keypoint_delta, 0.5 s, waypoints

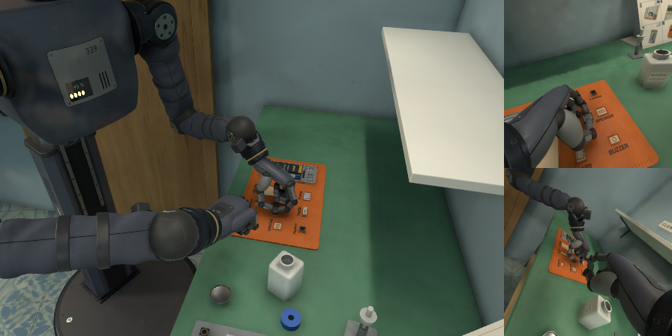R -22 551 506, 25 94 25, 48 -34 81, 0, tips 33 78 95, 29 109 122, 6 40 64, -10 38 59, -22 38 54. L 68 652 667, -5 89 -46, -98 5 20, 4, tips 18 -32 107, 18 -59 108, 7 -43 69, -10 -41 61, -22 -40 55. Camera 670, 1 61 79, 100 -1 0

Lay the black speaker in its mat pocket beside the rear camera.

R500500501502500499501500499t500500500i500500500m500500500r500500500l500500500 L502506464506498497497498500t500498499i500503499m500500500r500501500l500500500
